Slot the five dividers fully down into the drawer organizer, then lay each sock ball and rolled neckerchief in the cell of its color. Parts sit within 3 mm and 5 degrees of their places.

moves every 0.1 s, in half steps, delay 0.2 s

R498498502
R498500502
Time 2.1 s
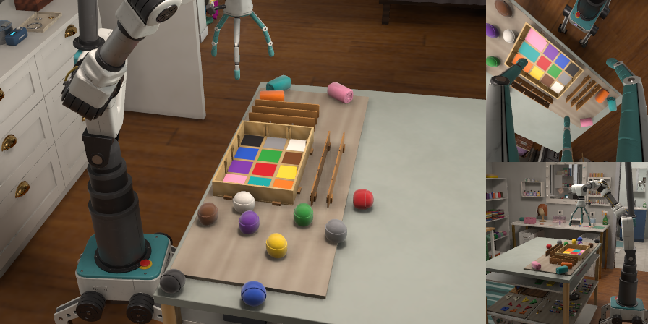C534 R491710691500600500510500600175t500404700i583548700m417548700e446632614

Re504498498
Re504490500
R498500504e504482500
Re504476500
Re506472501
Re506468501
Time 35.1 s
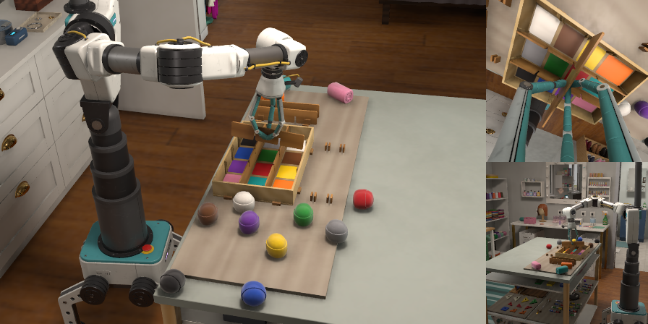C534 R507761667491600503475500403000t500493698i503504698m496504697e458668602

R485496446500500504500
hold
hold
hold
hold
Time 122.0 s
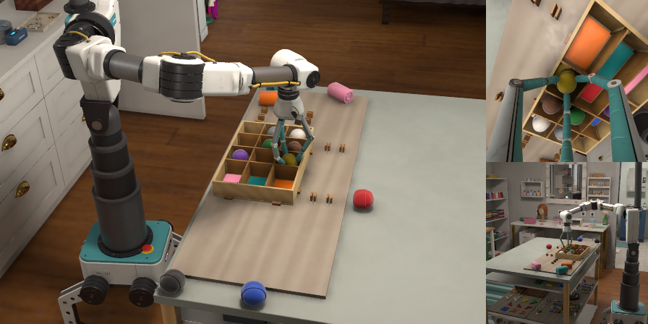C534 R523773657500600500403500523038t500475699i522513699m477513699e459676601

hold
Rt500503499i496498499m504498499
Rt500501500i500500501m500500501
Rt500499500i501500500m499500500
Rt500498500i502501500m499501500
Rt500497500m498501499
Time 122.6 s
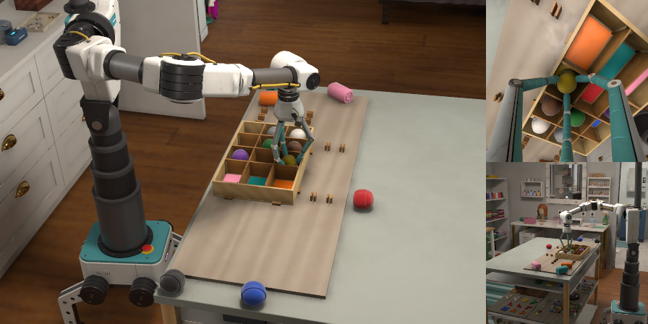C534 R523774657500600500403500523040t500475699i523514700m477514700e459676600

Rt500497500i503501500m497502500
Rt500496500i504502500m496502500
Rt500495500
Ri505502500m495502500
Rt500494500
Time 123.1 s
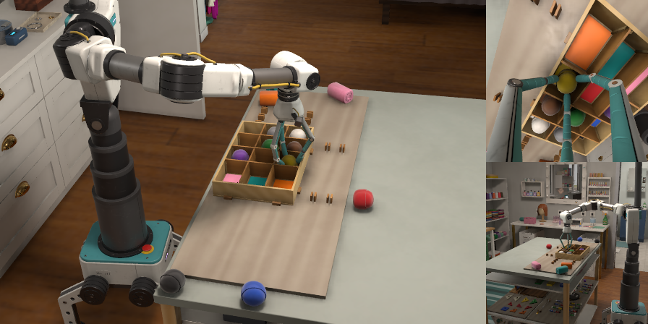C534 R523774657500600500403500523042t500474699i523514699m476514699e459676600

R500486502t500494501i506502501m494502501
R500468502t500494501i506502501m494502501
R500450502t500495501
R498438502t500497501i506501501
R496444502t500501500i501500500m501500500
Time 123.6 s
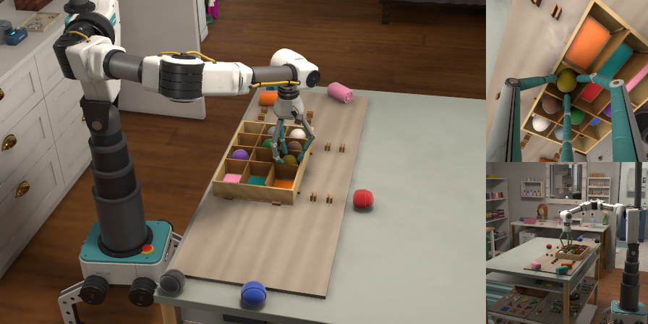C534 R523772657500600500403500523047t500469699i524516699m474516699e459675600

Rt500502500i498499500m503499500
R498486504i497499500
Rt500501500
hold
hold
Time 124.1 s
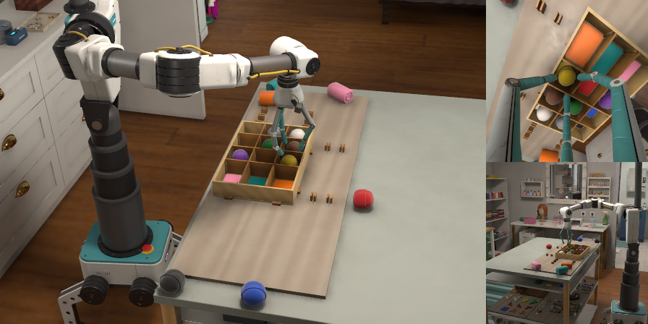C534 R523763657500600500403500523050t500469699i527516700m473515699e457672600

R493496483500506500500t500497500i503502500m498502500
R489498461500512500500t500491500i508504500m493504500
R482498424500522500500t500487500i511507500m489507500
R477498396500530500500i509505500m491505500
R472498379500536500500e432504432
R469498373500538500500e425500435
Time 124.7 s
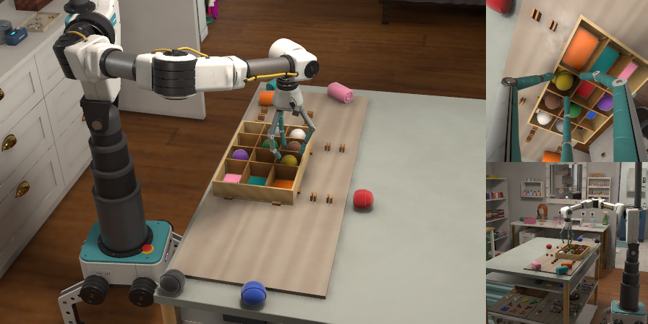C534 R522763651500600500404500529065t500460699i534519700m467519699e454672596

R469498373500540500500e427504439
R471494371498540500500
R469498371498540500500
R471498371498538500500
R471498373500538500500
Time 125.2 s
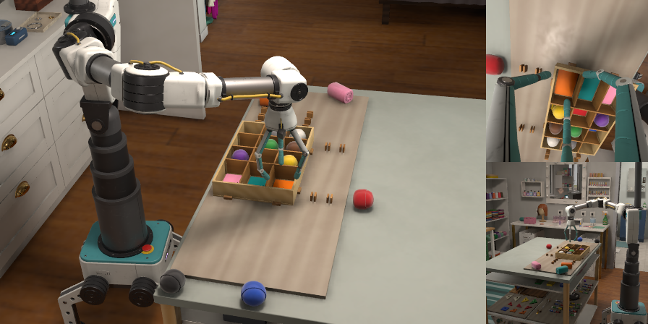C534 R517763627500600501414500552076t500456699i538522700m462522699e439672582

R471496373500538500500
R469496373500540500500
R469496371498540500500
R471498371498538500500e454510478
R471498371498538502500e461508483
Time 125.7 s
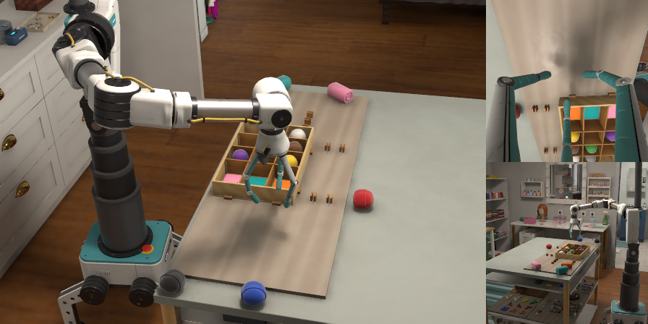C534 R511763599500600501433500574076t500456699i538522700m462522699e424676573

R471498373500538502500e467506487
R469498373500540500500
R471496371498540500500
R469496371498538500500
R471498375498538500500
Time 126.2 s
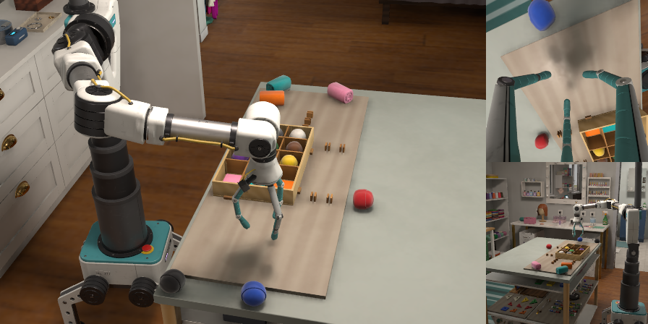C534 R504764570500600501457499590076t500456699i538522700m462522699e415678569

R472502379498536500500
R473512389498534500500
R476524406498528500500
R483536438498520500500
R491540469
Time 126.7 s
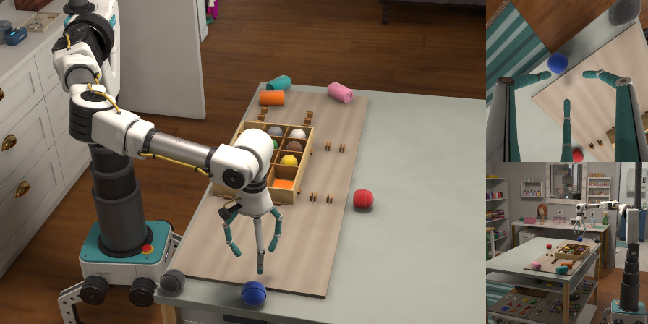C534 R498764540500600501487499599076t500456699i538522700m462522699e413680568

R497528494
R498514502
hold
hold
hold
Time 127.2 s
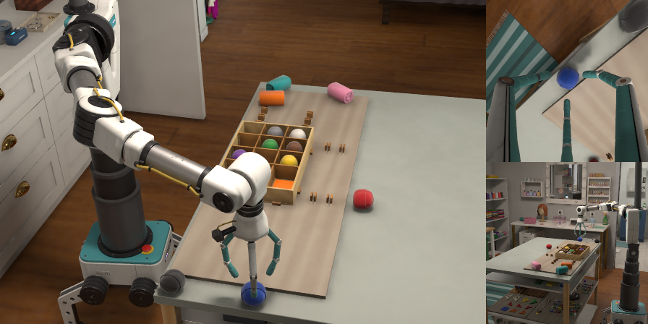C534 R496772532500600500496500600076t500456699i538522700m462522699e415683569

hold
hold
R497494506
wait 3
R498508504
R496520504
R496534504
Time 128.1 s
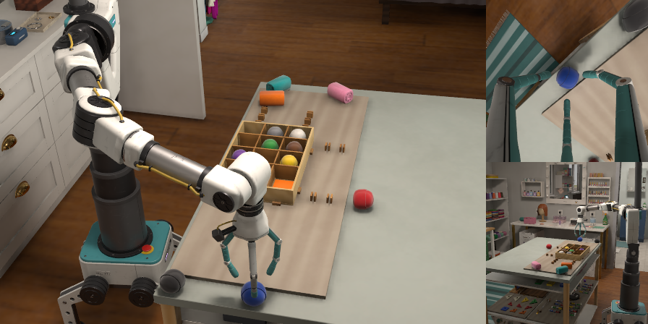C534 R496772532500600500495500600076t500456699i538522700m462522699e414683569

R498542504
R498542504
R498536504e520516506
R498520502e516510505
R496508502e512502505
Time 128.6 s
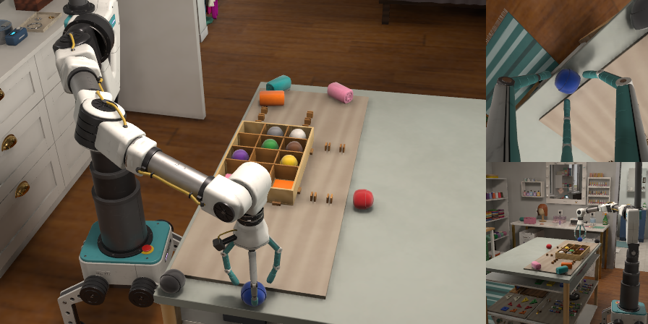C534 R496779532500600500495500600076t500456699i538522700m462522699e416686569

Re510506503
hold
R498496504
hold
Rt500505500i496498500m504498500
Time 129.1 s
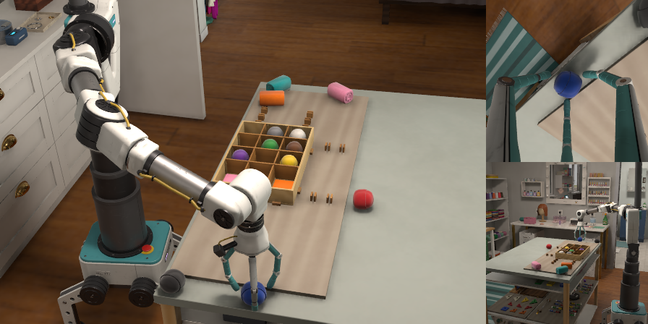C534 R496782532500600500495500600076t500456699i538522700m462522699e416686569

hold
Rt500505500i496498500m504498500
Rt500505500i496497500m504497500
Rt500505500i496497500m504497500
Rt500505500i496497500m504498500
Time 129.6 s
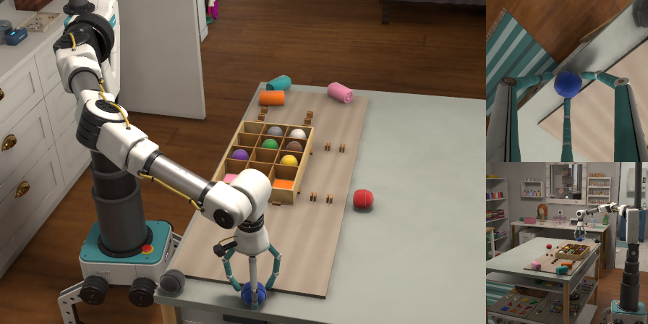C534 R496782532500600500495500600066t500461699i534520700m466520699e416686569

Rt500505500i495498500m504498500
Rt500505500i499500500m500501500
Rt500505500
Rt500503499i494497499m506497499
Rt500505498i488493497m512493497
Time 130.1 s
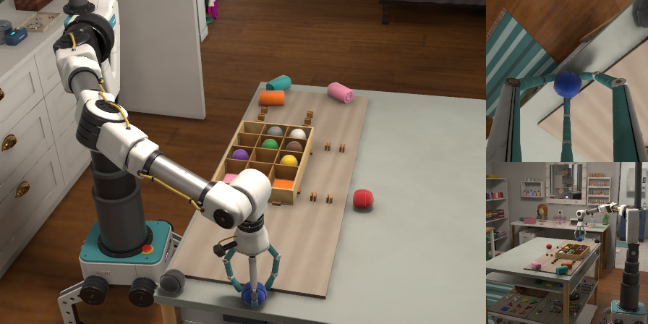C534 R496782532500600500495500600057t500468700i531518700m468518700e416686569

hold
R498494504t500505499i490495498m510494498
R498492504m509496498
R498488504
R498486504
R498476504
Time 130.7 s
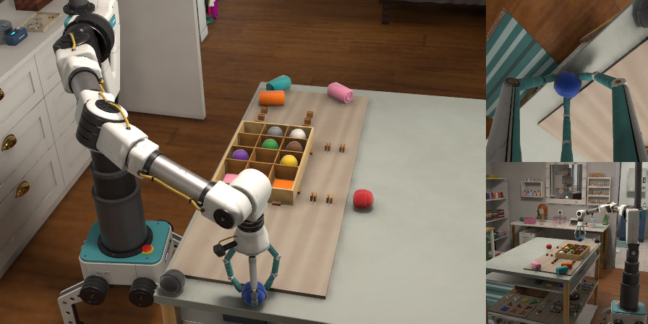C534 R496782532500600500495500600053t500469699i529516699m470517699e416686569

R496464504
R495438506498500500500
R495410512494500499500
R495406530480500500500
R492426551460500499500
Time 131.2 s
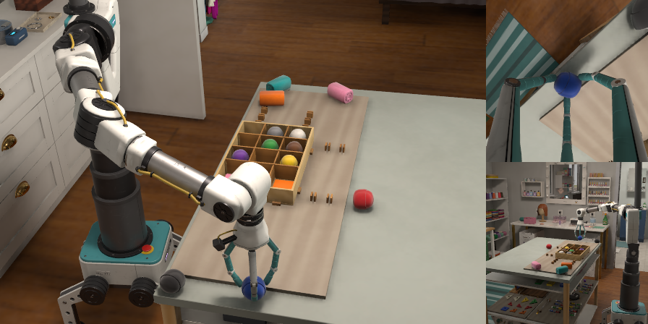C534 R496777532500600500495500600053t500469699i529516699m471517699e415684569

R490452571442500499500
R488472587426500498500
R489488603412500496500
R488502613400498495500
R490512616396498493500
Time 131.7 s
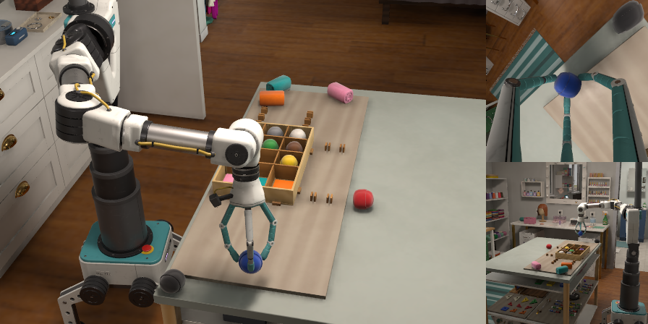C534 R495763541500595469495531595052t500469699i529516699m471517699e406678567

R491528606402498494500
R492546590418498493500i493495498m507495499
R494564566438498495500
R495572540464500497500
R494572518
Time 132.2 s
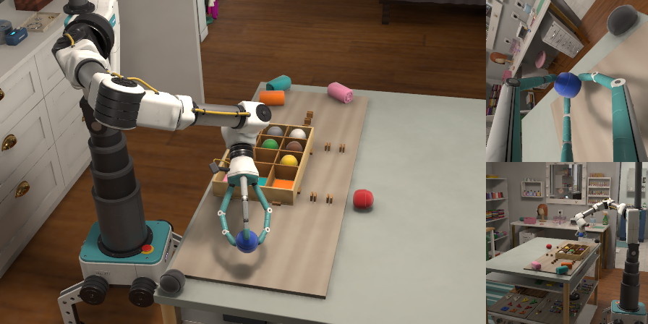C534 R493764559504552414496586551052t500469699i529517699m471517699e430677576

R496562504
R498546502
R498524502
R498508502
hold
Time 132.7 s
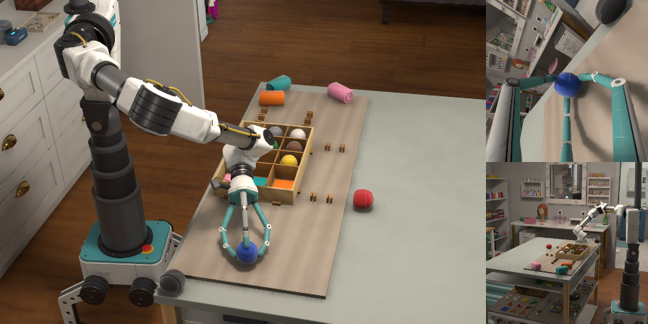C534 R492777563504537407497593537052t500469699i528516699m471516699e444687585

hold
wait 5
R500498500t500503499i497497499m504497499
Rt500501500i499500500m501500500
Rt500499500i501501500m499500500
Rt500498500i501501500m498501500
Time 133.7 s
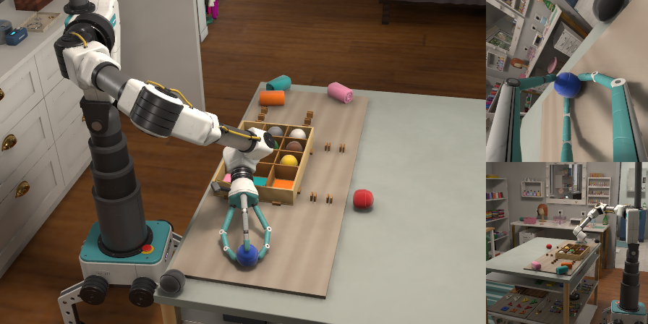C534 R493779563504538407497593538052t500469699i529516699m471516699e444688585

Rt500498500i501501500m498501500
Rt500497500i502501500m498502500
Rt500492500i506504500m494504500
hold
Rm496502500
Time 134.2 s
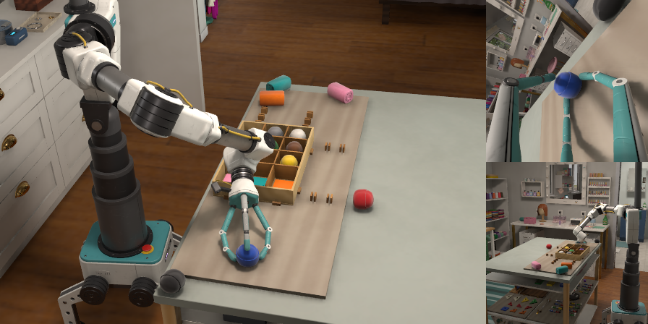C534 R493779563504538407497593538059t500465699i532518699m468518699e444688585

Rt500498500
R497494510
R496488524t500499501
R497478540502500498500
R496466552508500499500e502482502
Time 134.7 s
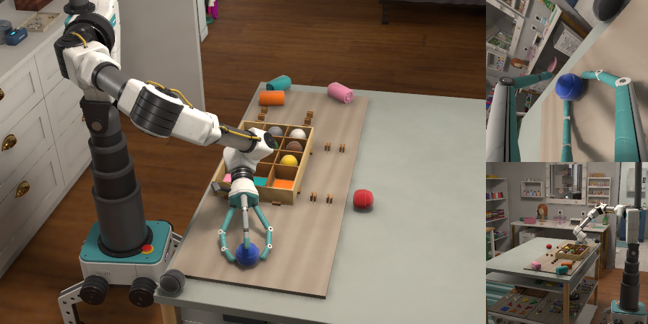C534 R493779564504538407497593538071t500458699i536521699m463521699e444688585

R496450542528504500500e470458477
R497430514558508503500
R500424482584510503500
R500430458602512501500
R501452446611512498500
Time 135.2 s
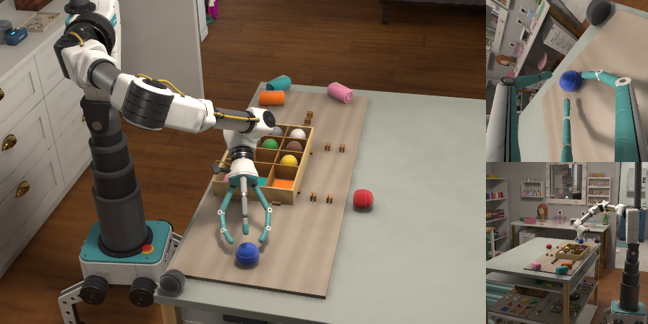C534 R492773571502551414498586551072t500458700i536521699m463521699e440682582

R505478440613512496500
R505498442603510493500
R504506454581508491500
R503506470555506493500
R501502488529502494500
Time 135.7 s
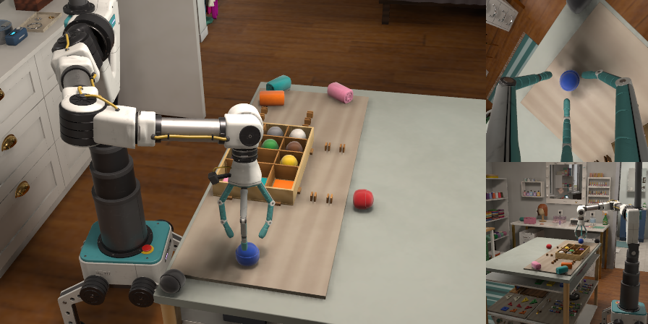C534 R492768563497598482506518598072t500458700i536521699m463521699e408681567

hold
R498496504502500498500
hold
hold
R499506510500492500500t500503500i498499501m502499501
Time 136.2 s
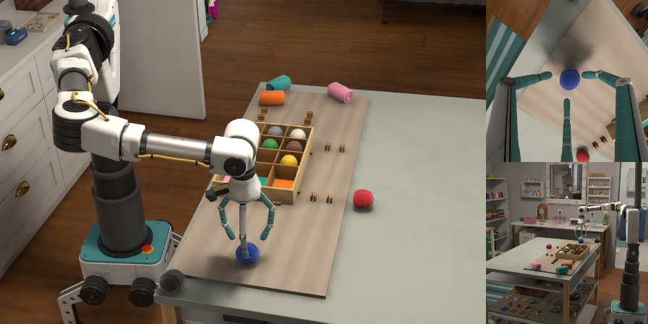C534 R493769562500600500508500600072t500458700i536521699m463521699e404684566

R499516516500486500500t500508500i494496501m507497501
R499528516t500501499i499500500m501500500
R497532510500492500500t500506499i493496499m507496499e512502501
R497524506t500503500i497499500m502498500
Ri496498500m504497500
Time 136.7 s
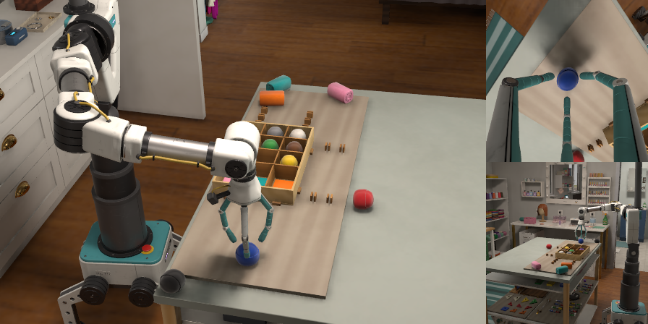C534 R493772563500600500503500600062t500463700i533519700m467519700e404684566

Rt500504500i497498500m503498500
Rt500504499i494496499m506497499
Rt500502500i498499500m502499500
Rt500502500i497498500m503499500
Rt500501501m501500501
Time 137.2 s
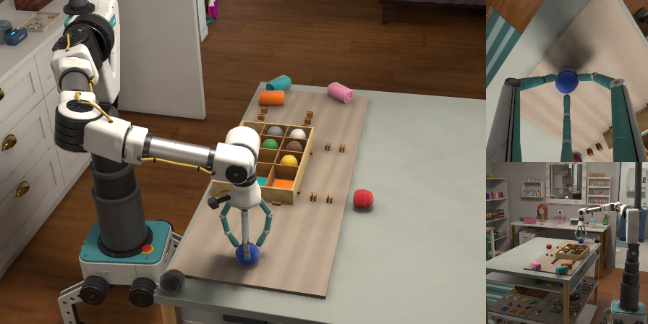C534 R493775564500600500501500600048t500469699i526515699m474515699e405684566

Rt500504500i496498500m504498500
Rt500505500i496498500m504498500
Rt500505500i496498500m504497500
Rt500501500i498499500m502499500
Rt500505499i493496498m508495498
Rt500509497i487493496m513493496
Rt500511496i485492495m514492495
R498496502t500510497i486492496
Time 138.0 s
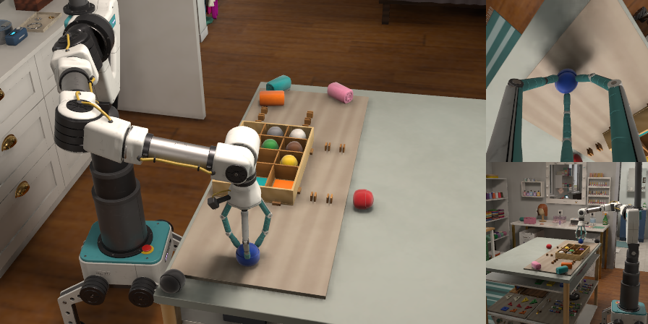C534 R493775564500600500501500600041t500473700i523513699m477513700e405684566

R498494502
R498490502
R498486502
R498476504
R498462504
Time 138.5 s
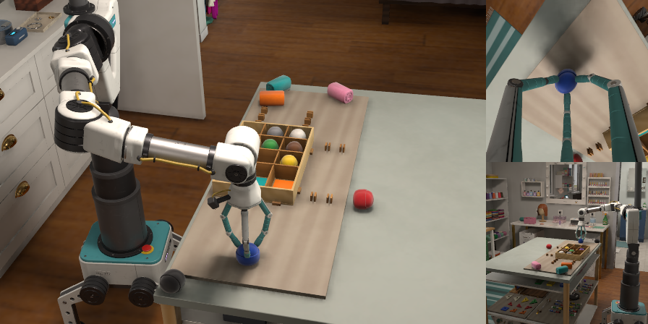C534 R493775564500600500501500600038t500475698i521513699m478513699e404684566

R497438510500498500500
R498414520500494500500
R498410548500486500500
R497430584498474502500
R496460614498466502500
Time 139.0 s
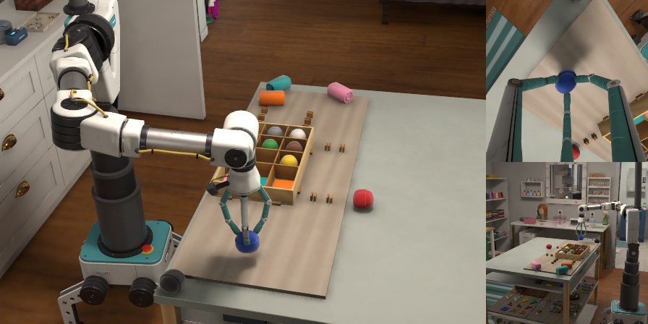C534 R493763565500600500499500600037t500475698i521512699m479513699e403682566

R497480630500460502500
R496492634500458500500e526490504
R496496634502458500500e529488509
R496496636502458500500e539488513
R496498636502458500500e545488516
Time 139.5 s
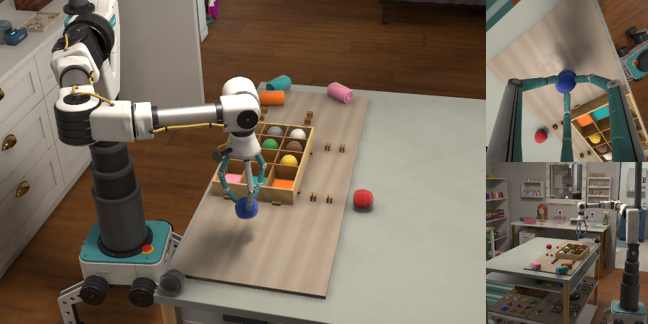C534 R493757587500600499476501597037t500475698i521512699m479512699e406680567

R496498636500456500500e555488519
R496496634500456500500i489492496m512493497e556486521
R496496634500458500500e562488523
R496496634502458500500e566486530
R496498634502458500500e573488536
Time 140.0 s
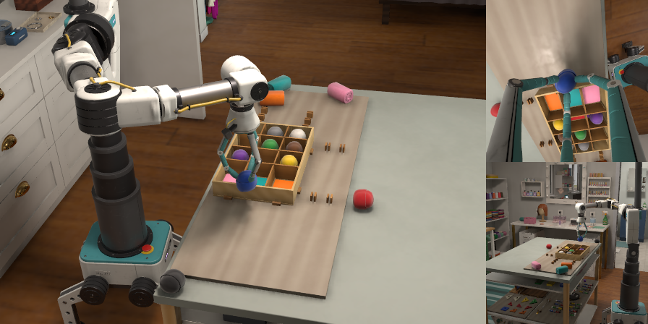C534 R493757615500600499447501585037t500475698i521512699m479512699e417676570

R494498634502458500500e575484543
R496498634500458500500
R496498634500458500500
R496496634500458500500
R494498634502458500500
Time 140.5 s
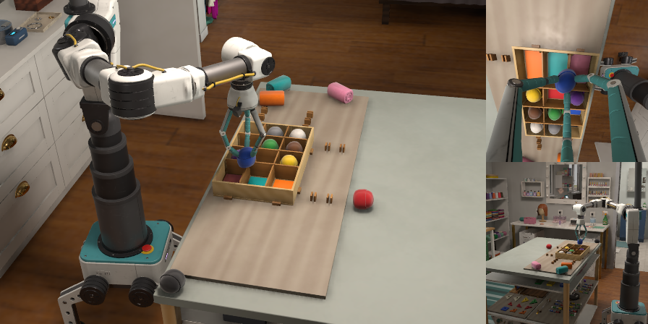C534 R492757647500600499421500561036t500475698i521512699m479512699e434672579

R494498634502458500500
R496500634502458500500e577492579
R498506618500464500500
R498512588500472500500
R497514554500482500500
